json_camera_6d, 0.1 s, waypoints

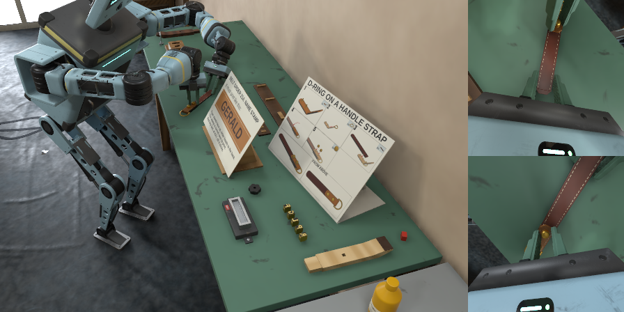R -171 -231 1791, 0 78 63, 98 -11 14, 22. L -108 -291 1879, -33 94 5, -86 -32 40, 29. Base. Camera 967, 0 -78 -63
{"right": {"position": [-0.171, -0.231, 1.791], "rotation": [-0.175, -0.617, 0.767, 0.985, -0.110, 0.136], "gripper": 0.022}, "left": {"position": [-0.108, -0.291, 1.879], "rotation": [-0.396, -0.091, -0.914, -0.858, -0.318, 0.403], "gripper": 0.029}, "base": [0.000, 0.000, 0.000]}

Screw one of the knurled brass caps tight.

{"right": {"position": [-0.171, -0.231, 1.791], "rotation": [-0.879, -0.297, 0.374, 0.477, -0.550, 0.685], "gripper": 0.022}, "left": {"position": [-0.107, -0.291, 1.878], "rotation": [-0.399, -0.095, -0.912, -0.856, -0.317, 0.408], "gripper": 0.000}, "base": [0.000, 0.000, -0.001]}
